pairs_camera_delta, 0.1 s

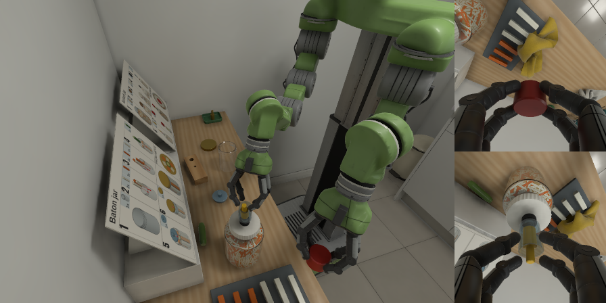R 54 136 656, -15 95 28, 90 25 -36, 23, tips 18 -20 147, 18 19 147, -18 20 146, -18 -19 146. L 187 210 484, -24 90 35, 79 39 -47, 23, tips 19 19 146, 18 -20 146, -18 -21 146, -18 21 146. Base. Camera 796, -1 -75 -66

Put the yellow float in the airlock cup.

R: position x=+0 y=+0 z=+1 grip=-1 thumb thumb_x=+0 thumb_y=+0 thumb_z=+0 index index_x=+0 index_y=+0 index_z=+0 middle middle_x=+0 middle_y=+0 middle_z=+0 ring ring_x=+0 ring_y=-1 ring_z=+0 | L: position x=+0 y=+0 z=+0 grip=-15 thumb thumb_x=-1 thumb_y=-20 thumb_z=-9 index index_x=+2 index_y=+32 index_z=-16 middle middle_x=+2 middle_y=+33 middle_z=-15 ring ring_x=+2 ring_y=-31 ring_z=-14 | base forward=+0 left=+0 turn_left=+0.0
